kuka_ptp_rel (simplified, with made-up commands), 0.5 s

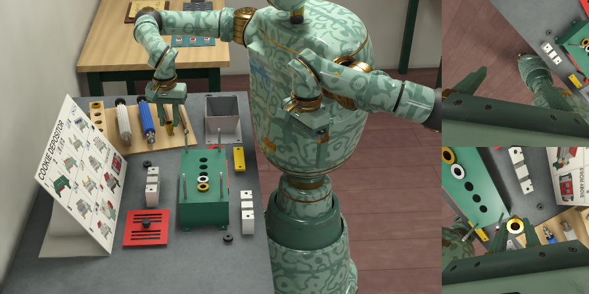R joints 101 41 -89 118 -122 112 -9, 413 -149 201, -1 0 -100, 75 -66 -1, 30. L joints 170 76 -134 130 164 -127 95, 312 339 331, -1 0 -100, 0 -100 0, 110. Torso joints 325. Base. Camera 1082 1223 1125, -44 -71 -56, -84 54 -2

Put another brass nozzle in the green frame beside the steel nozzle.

R: PTP_REL {A1 -3.20, A2 -20.96, A3 -1.53, A4 -7.29, A5 -2.76, A6 -2.46, A7 6.74}
R: GRIP(19.9)
